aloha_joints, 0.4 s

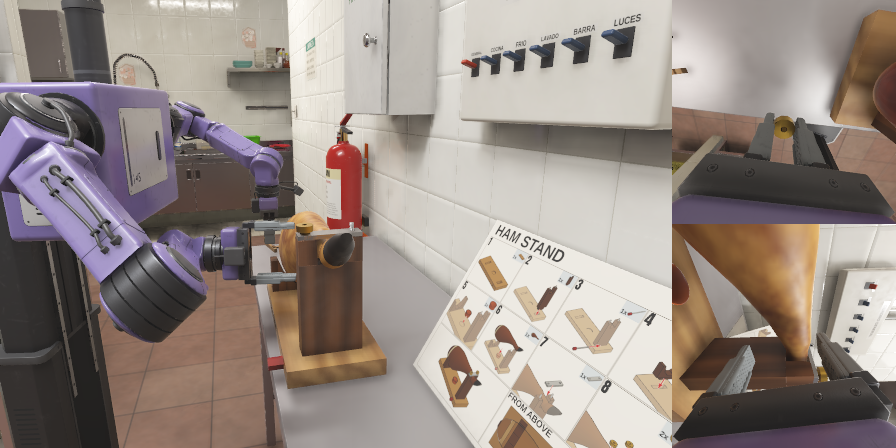R joints 52 33 69 131 -99 134 -52, 396 -56 207, 100 2 -1, 0 16 99, 87. L joints 63 99 92 137 49 85 24, 308 363 114, -2 3 -100, 15 -99 -3, 28. Torso joints 819. Base. Camera 460 -861 469, 3 97 -25, 100 -3 -1
[1.100, 1.732, 1.605, 2.387, 0.853, 1.492, 0.423, 0.30, 0.913, 0.579, 1.208, 2.287, -1.727, 2.343, -0.909, 0.93, 0.819, 0.000, 0.000, 0.000]

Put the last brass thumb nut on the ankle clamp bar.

[1.279, 1.473, 1.779, 2.395, 0.827, 1.992, 0.303, 0.20, 0.914, 0.580, 1.208, 2.288, -1.726, 2.342, -0.907, 0.93, 0.819, 0.000, 0.000, 0.000]
